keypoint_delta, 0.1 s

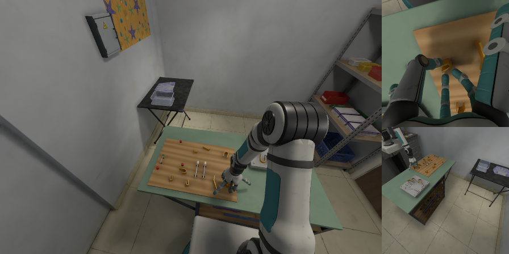R 237 847 371, 0 100 0, -24 0 97, 28, tips 0 -22 147, 113 -37 129, 13 18 147, -13 18 147, -113 -37 129. Base. Head 11 44. Camera 1713, 0 70 72, 100 0 0

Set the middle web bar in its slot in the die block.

R500508500500500505502500496t500502500i500500500m499498500r501498500l500501501 B500500500
